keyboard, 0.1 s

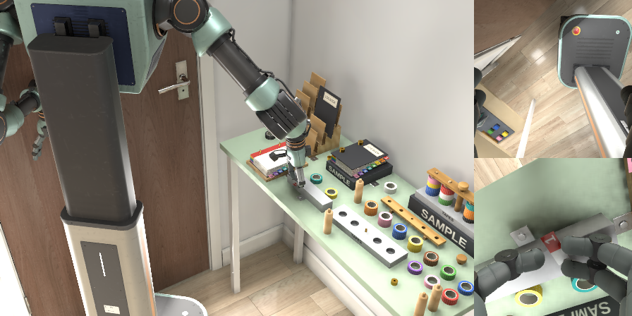R 175 1163 1487, 9 99 6, -17 -4 98, 13, tips 0 -16 130, 12 15 130, -12 14 131. L -579 1067 1504, -1 100 0, 98 1 -20, 126, tips 0 75 145, 12 -74 147, -12 -74 147. Base. Camera 1206, -1 58 81, 100 2 0

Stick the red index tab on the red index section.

R> a1 f4 q2 x1
